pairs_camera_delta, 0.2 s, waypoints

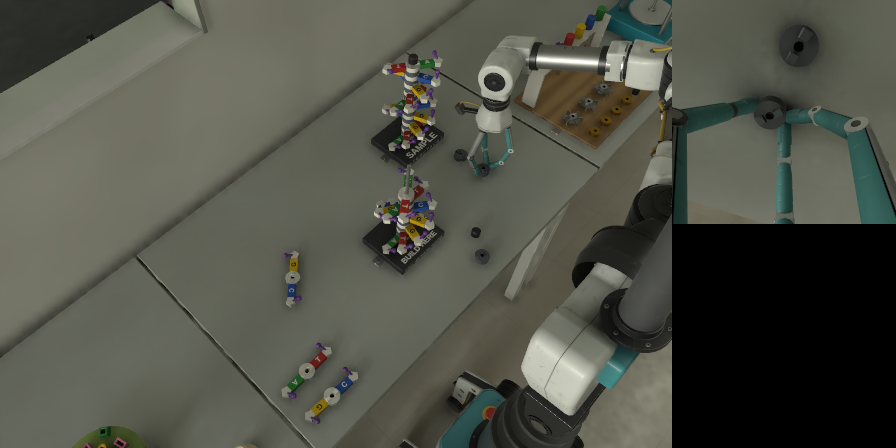R 390 -152 1459, 12 61 78, 79 -54 29, 21, tips 0 -37 200, 7 3 200, -5 3 200. Base. Camera 1936, -6 -54 -84

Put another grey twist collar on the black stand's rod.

position x=-9 y=-11 z=-29 rotation rx=+0.0 ry=+0.0 rz=+0.1 grip=-15 thumb thumb_x=+0 thumb_y=+8 thumb_z=-2 index index_x=-3 index_y=-6 index_z=-2 middle middle_x=+2 middle_y=-4 middle_z=-1 | base forward=+0 left=+0 turn_left=+0.0
